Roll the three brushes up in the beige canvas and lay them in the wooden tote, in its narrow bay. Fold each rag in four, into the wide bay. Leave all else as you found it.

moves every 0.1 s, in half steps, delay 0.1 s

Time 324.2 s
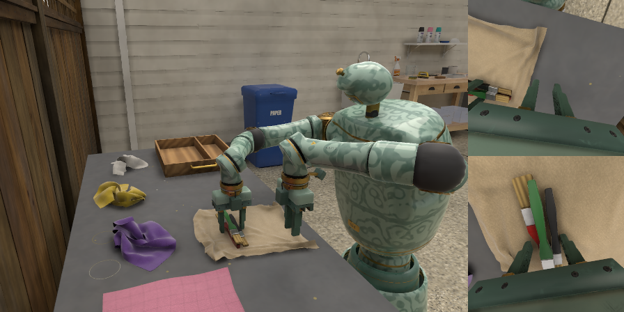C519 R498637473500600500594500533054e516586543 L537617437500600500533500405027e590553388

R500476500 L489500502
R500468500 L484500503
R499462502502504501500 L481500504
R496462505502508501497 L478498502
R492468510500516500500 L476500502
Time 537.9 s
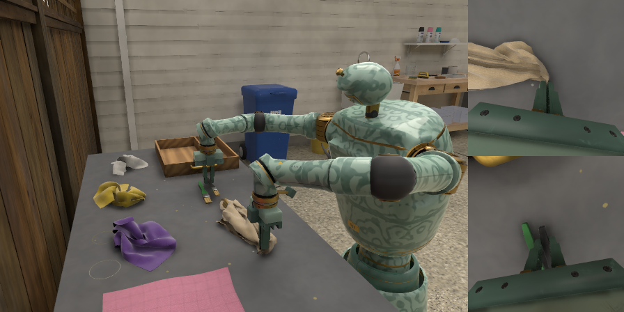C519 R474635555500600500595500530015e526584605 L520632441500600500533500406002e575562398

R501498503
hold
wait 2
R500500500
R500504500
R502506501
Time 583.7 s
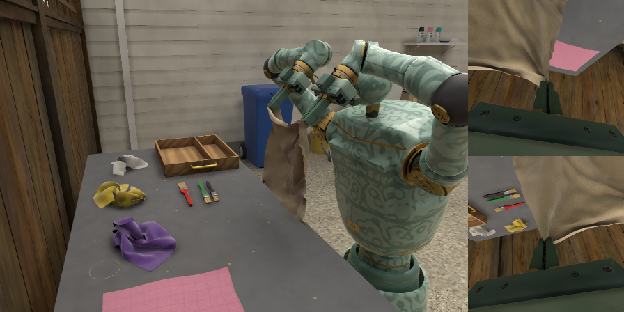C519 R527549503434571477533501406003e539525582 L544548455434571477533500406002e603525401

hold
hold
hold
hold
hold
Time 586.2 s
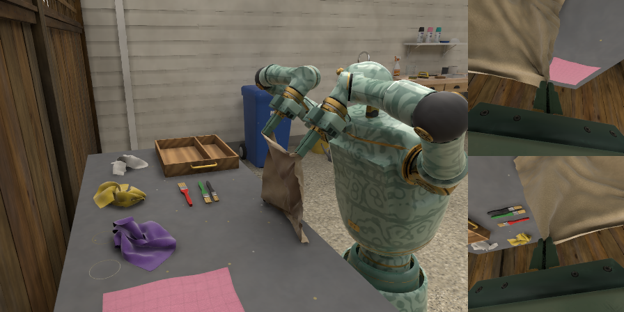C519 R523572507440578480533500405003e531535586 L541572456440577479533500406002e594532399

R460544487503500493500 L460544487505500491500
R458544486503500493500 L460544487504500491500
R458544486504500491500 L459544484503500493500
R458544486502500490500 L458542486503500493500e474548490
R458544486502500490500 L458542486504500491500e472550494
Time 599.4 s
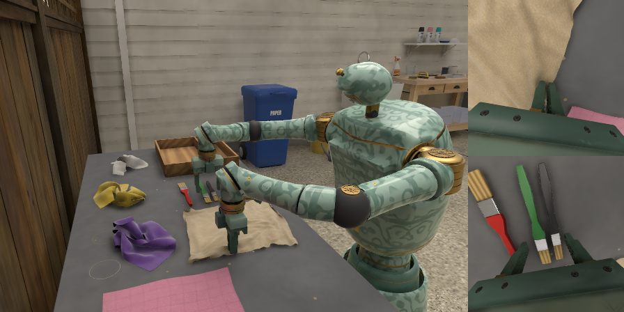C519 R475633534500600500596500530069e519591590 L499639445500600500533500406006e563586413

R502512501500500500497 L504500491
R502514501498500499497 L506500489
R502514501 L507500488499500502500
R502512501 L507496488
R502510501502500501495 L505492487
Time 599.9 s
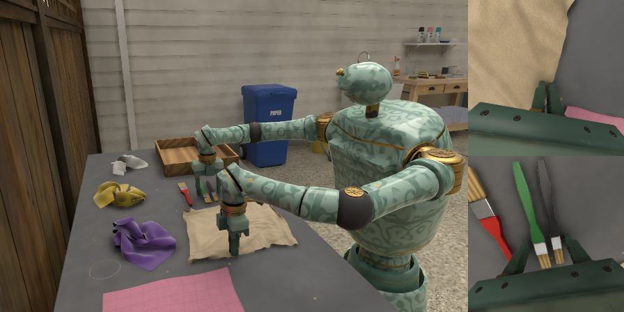C519 R475637534500600499596500530066e520593590 L500639443500600500533500406006e564586411

R502508501 L504488489
L503484493
R503502499 L503486499
L502490501
L502494501
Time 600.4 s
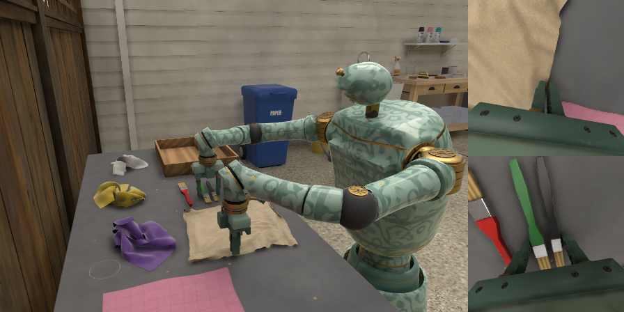C519 R475639534500600500596500530061e520594590 L500636441500600500533500406006e565584409

hold
hold
hold
R500498500500500500496
hold
R502498501500500500497
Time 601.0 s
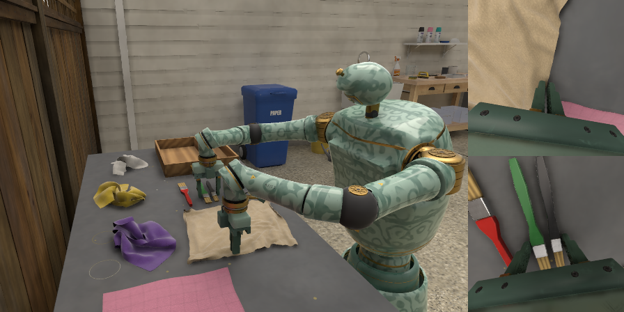C519 R475639534500600500596500530057e520594590 L500636441500600500533500406006e565584409

hold
R502498501500500500496
hold
hold
hold
R500498500500500500496
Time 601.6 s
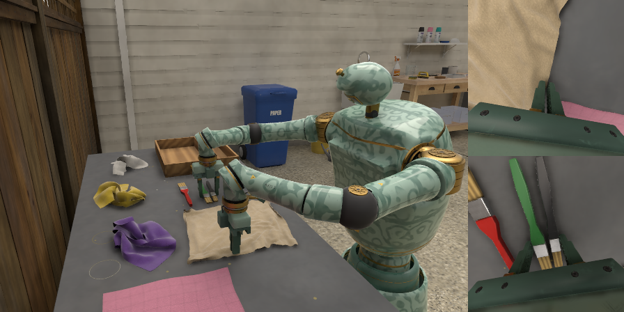C519 R475638534500600500596500530050e520594590 L500636441500600500533500406006e565584409

hold
R502500501500500500496
R502500501
R502498501500500500496
hold
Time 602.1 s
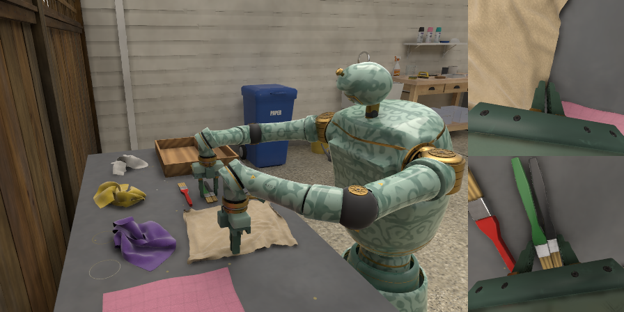C519 R475639534500600500596500530041e520594590 L500636441500600500533500406006e565584409

hold
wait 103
R500496500 L501494498
R500490500 L501490496
R503482499 L500482494
R503476499 L501476492
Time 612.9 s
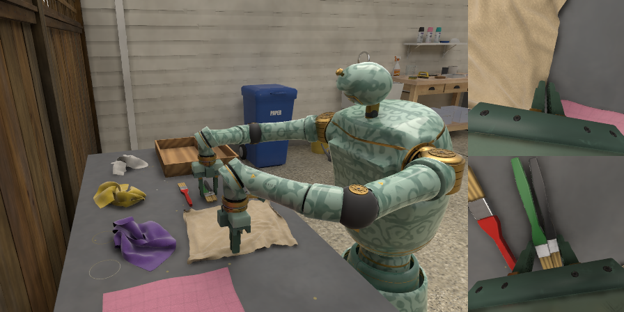C519 R475637534500600500596500530041e520593590 L500634440500600500533500406006e565583408

R503470497499498502500 L501472487
R503468493 L499470485500500500503
R506474479 L500472483
R508480462500502500500 L498476482
R512486447 L498484482499502502500
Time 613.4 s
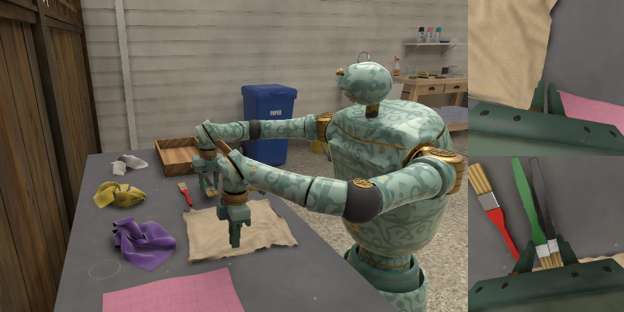C519 R476631531500600500595500530041e519589589 L500628437499600500533500406008e566580407

R515490433 L496488481499502504505
R518496424 L497492480498502506500
R517496421 L497492480498502506500
R517496421500502500500 L497492480498502506500
R517496421 L497492480499502504505
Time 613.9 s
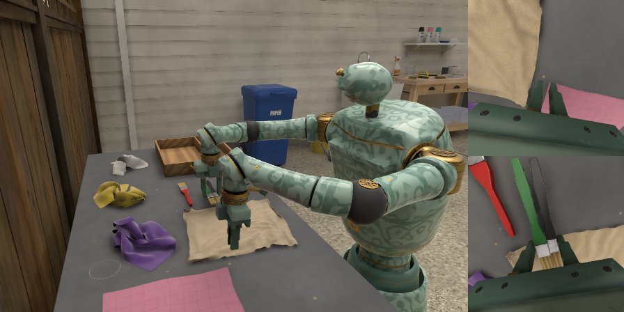C519 R480629512500600500596500529041e515587576 L499625432496600498531500405013e567579405

R519498422 L497492480499502504500
R518498424 L497492480498502506503
R516496423497502501500 L497492480498504506500
R517496421 L497492480498504506500
R516496423 L497492480
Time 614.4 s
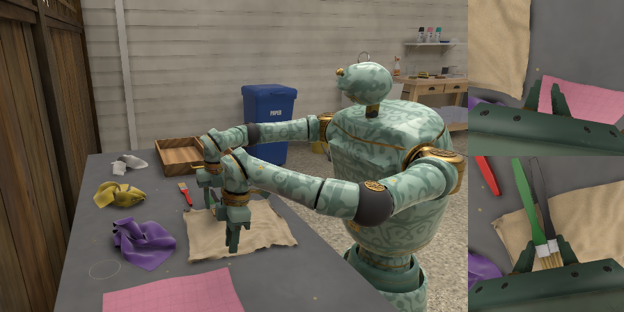C519 R485629490500600500596500528041e514585555 L498623426491600497528500404021e570579402

R518498424500502500500 L497492480499502504505
R517498427 L499492480498502506500
R516500429 L498494482498502506500
R514506441499500502500 L499494487
R511512455 L498496493
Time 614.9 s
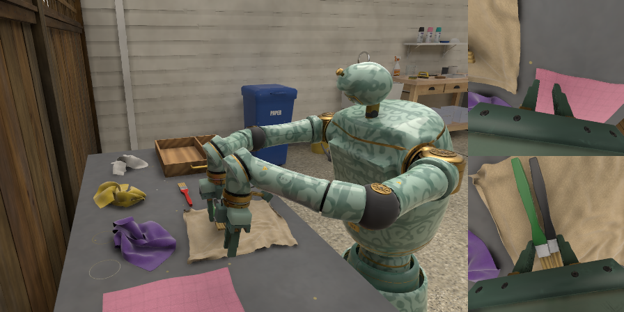C519 R489629472500600500596500527041e517584540 L497622421488599496527499404026e571579400

R508518469 L499496497499500502500
R506522479 L501498498
R503522486
R503520493
R501516496 L501498503
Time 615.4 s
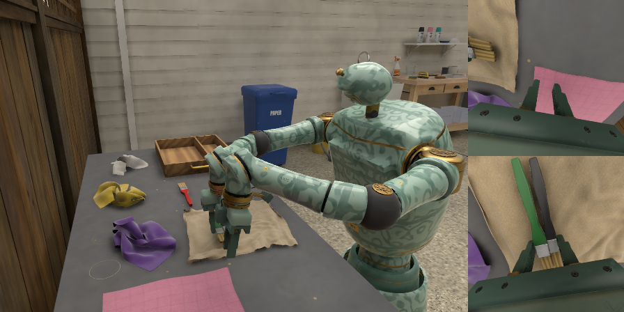C519 R490634466500600500596500527041e520586532 L497622420487599496527499404026e571579399

R503512499
R502508501
hold
R499500502
hold
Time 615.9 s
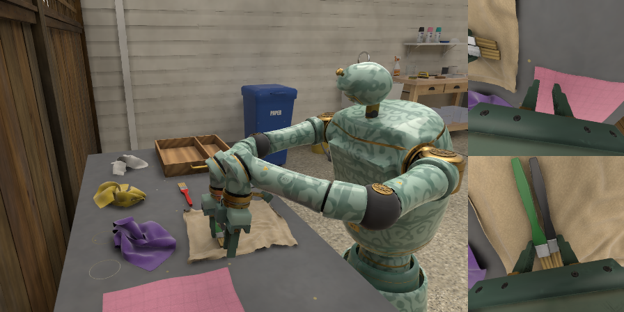C519 R491637465500600500596500527041e521588531 L497622420487599496527499404026e571579399

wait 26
R502500501
hold
R502502501500502500500
hold
hold
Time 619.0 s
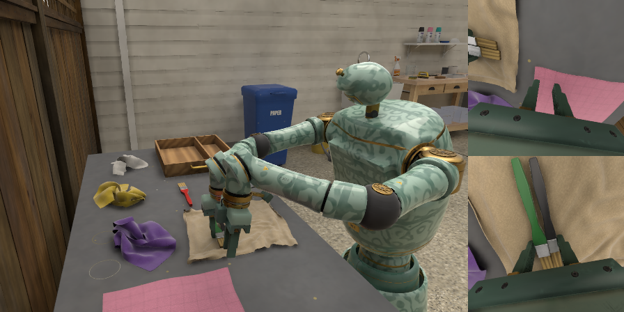C519 R491638465500600500597500526041e521589531 L497622420487599496527499404026e571579399

hold
R503498499500500500510
hold
R502498501500500500504
hold
hold
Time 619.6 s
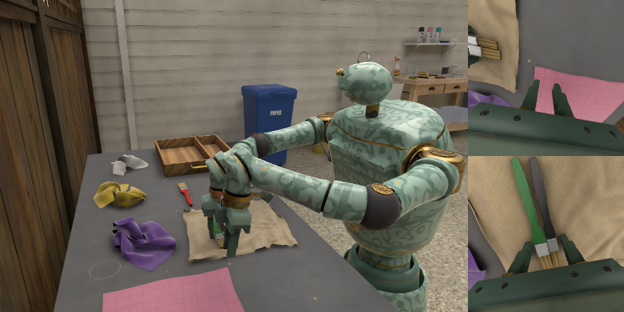C519 R491638465500600500597500526054e521589531 L497622420487599496527499404026e571579399

hold
R500494500
R500488500
R500478500
R499470502
R496466509502498501500
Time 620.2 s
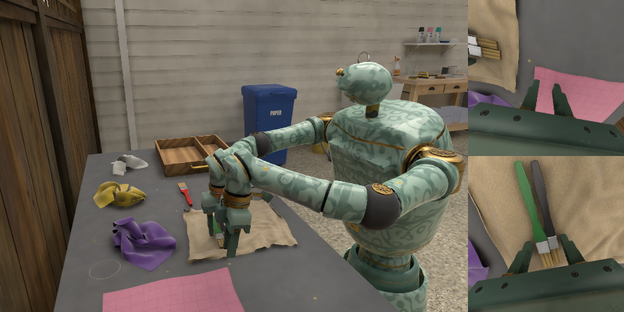C519 R491635465500600500597500526054e521587531 L497622420487599496527499404026e571579399

R493466519
R485472535
R476480551
R469490565500498500500
R464494574
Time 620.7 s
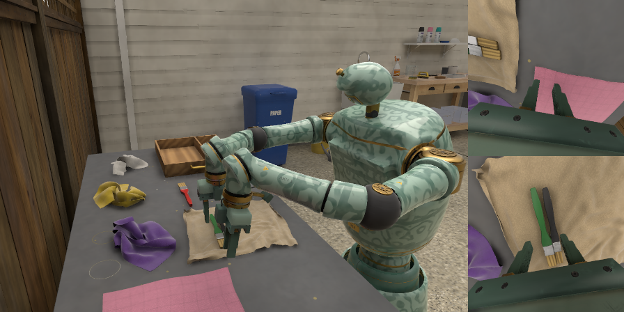C519 R486628474499600500596500527054e518584537 L497622420487599496527499404026e571579399

R461498579500498500500
R461498581
R463498582501498498500
R464498578
R461498579500498500500
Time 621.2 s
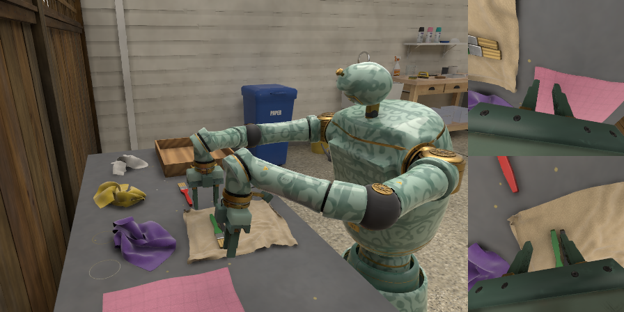C519 R475628496500600500596500529054e514585556 L497622420487599496527499404026e571579399

R461496579
R461496579500498500500
R463498580502498501500
R463498580502498501500
R461498579500498500500
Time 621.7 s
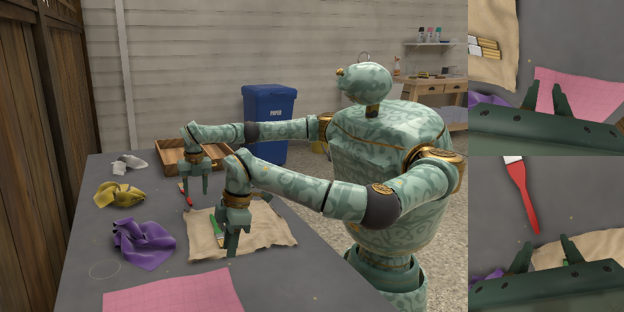C519 R464627517500600500595500531054e514586568 L497622420487599496527499404026e571579399

R461498579500498500500
R464498578
R466500573
R468504567501498503500
R474510552
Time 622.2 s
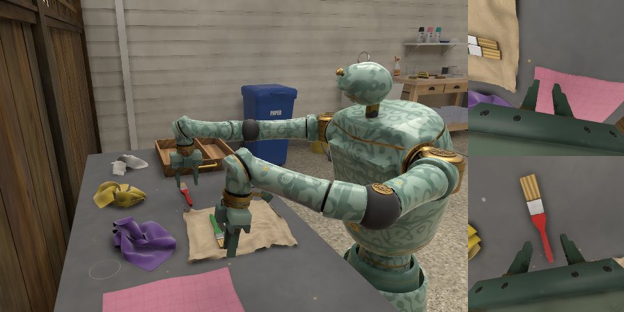C519 R454628536500600500595500532054e515586574 L497622420487599496527499404026e571579399

R481516538
R490518522500500500500
R494518515
R497514507
R498508506
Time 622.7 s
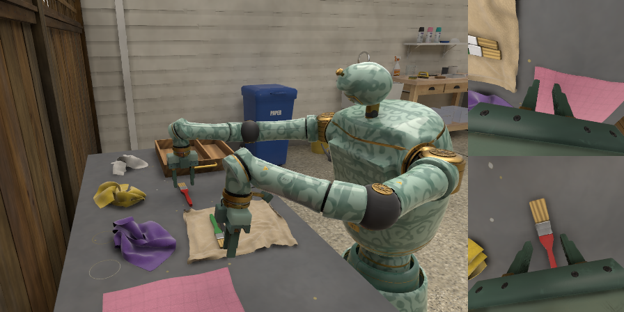C519 R451632542500600500595500533054e515587574 L497622420487599496527499404026e571579399

hold
R502500501
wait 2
R500500500500500500497
R502504501500500500496
R502510501
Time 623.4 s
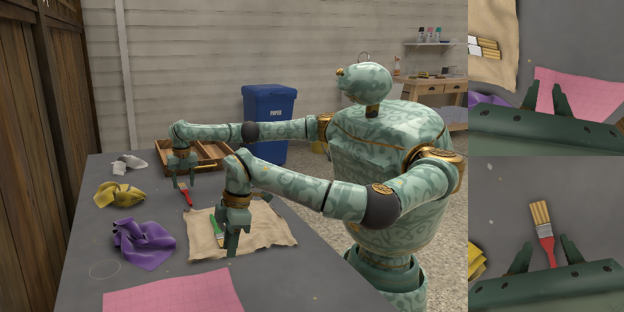C519 R450633542500600500595500533054e515588574 L497622420487599496527499404026e571579399

R502514501500500500496
R502516501
R502516501
R502512501
R502506501
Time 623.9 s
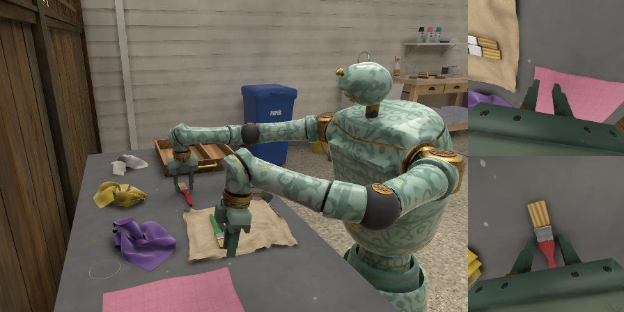C519 R451637543500600500595500533046e515590575 L497622420487599496527499404026e571579399

R502502501
R502500501499500502497
R502500501500500500497
R502498501500500500500
hold
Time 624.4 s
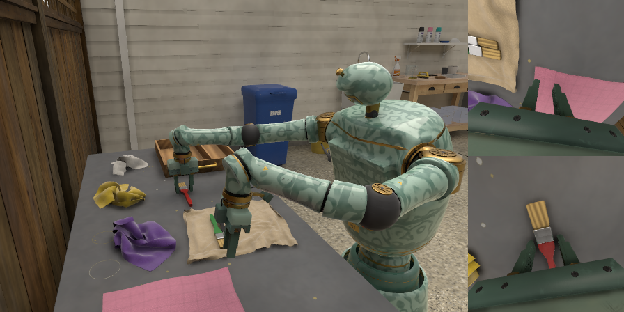C519 R451638543500600500595500533043e515591575 L497622420487599496527499404026e571579399

hold
hold
R502500501500500500496
hold
R500498500500500500496
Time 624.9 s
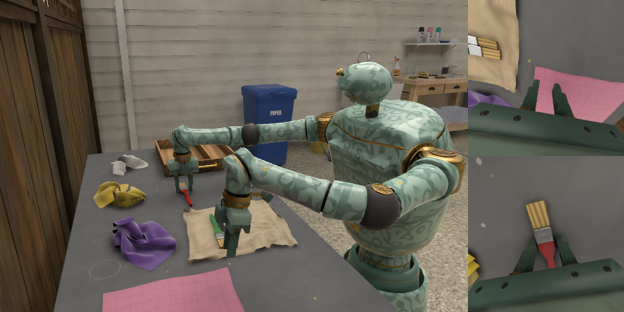C519 R451638543500600500594500533039e515591575 L497622420487599496527499404026e571579399

hold
hold
R502498501
R502498501500500500496
hold
R502498501500500500496
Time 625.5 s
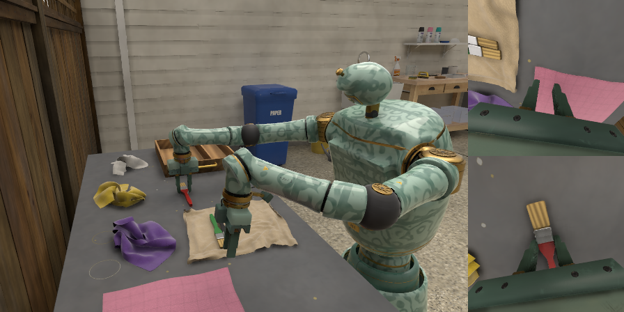C519 R451638543500600500594500533031e515591575 L497622420487599496527499404026e571579399

hold
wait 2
R500500500500500500496
hold
hold
R502494501
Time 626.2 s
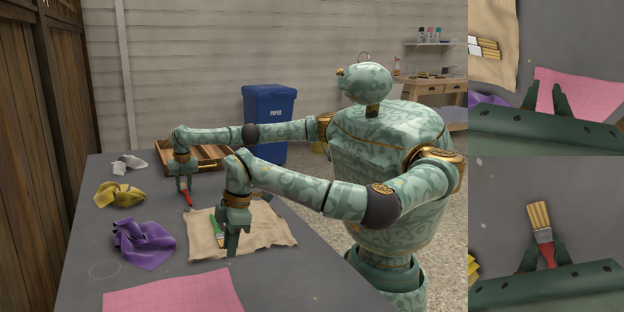C519 R451638543500600500594500533029e515591575 L497622420487599496527499404026e571579399

R503490499
R503482499
R503476499
R503470497
R505470491
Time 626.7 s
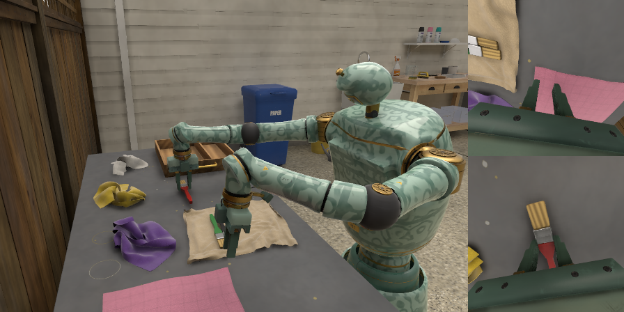C519 R451635542500600500594500533029e515589575 L497622420487599496527499404026e571579399

R512472481
R518478468
R527484452
R535490441
R540492434498502499500
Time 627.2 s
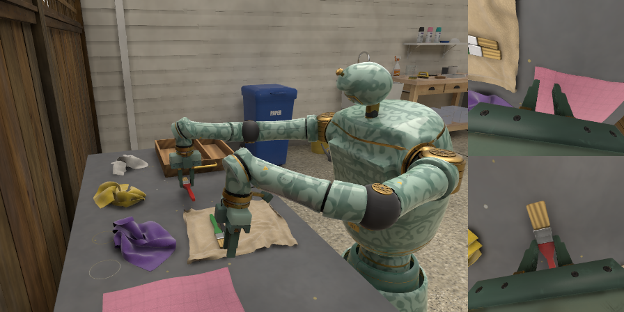C519 R456629533500600501595500533029e515587574 L497622420487599496527499404026e571579399

R541492432
R538494433
R539494431500502500500
R541494430
R541494432500502500500
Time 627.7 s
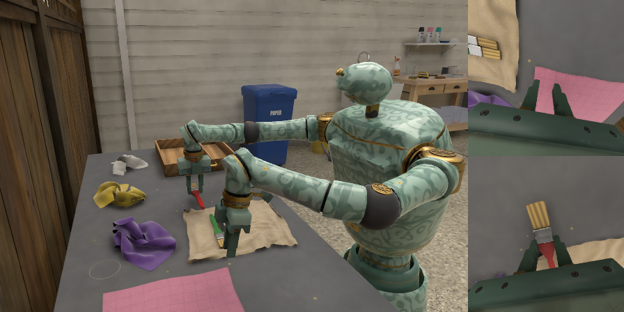C519 R466628517499600500595501531029e514587570 L497622420487599496527499404026e571579399

R541492432
R538492433498502499500
R539494431
R541494432500502500500
R540496434500502500500
